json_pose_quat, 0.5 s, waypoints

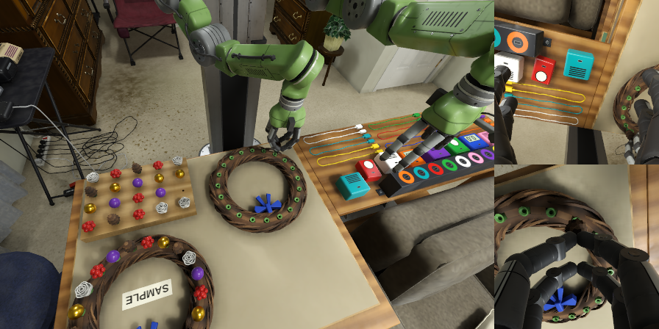R 441 2 122, 0 0 -100, 24 97 0, 0, tips 18 -6 147, 18 7 147, -18 7 147, -18 -7 147. L 644 228 257, 0 0 -100, 19 -98 0, 126, tips 18 74 147, 18 -74 147, -18 -74 147, -18 74 147. Base. Camera 833 -258 627, -54 22 -81, 30 95 6
{"right": {"position": [0.441, 0.002, 0.122], "rotation": [0.001, 0.120, 0.993, -0.001], "gripper": 0.000, "thumb": [0.018, -0.006, 0.147], "index": [0.018, 0.007, 0.147], "middle": [-0.018, 0.007, 0.147], "ring": [-0.018, -0.007, 0.147]}, "left": {"position": [0.644, 0.228, 0.257], "rotation": [0.002, -0.995, -0.096, 0.000], "gripper": 0.126, "thumb": [0.018, 0.074, 0.147], "index": [0.018, -0.074, 0.147], "middle": [-0.018, -0.074, 0.147], "ring": [-0.018, 0.074, 0.147]}, "base": [0.000, 0.000, 0.000]}

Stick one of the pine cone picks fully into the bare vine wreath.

{"right": {"position": [0.442, 0.002, 0.106], "thumb": [0.018, 0.000, 0.144], "index": [0.018, -0.003, 0.142], "middle": [-0.018, -0.004, 0.143], "ring": [-0.018, 0.003, 0.143]}, "left": {"position": [0.643, 0.228, 0.257]}}
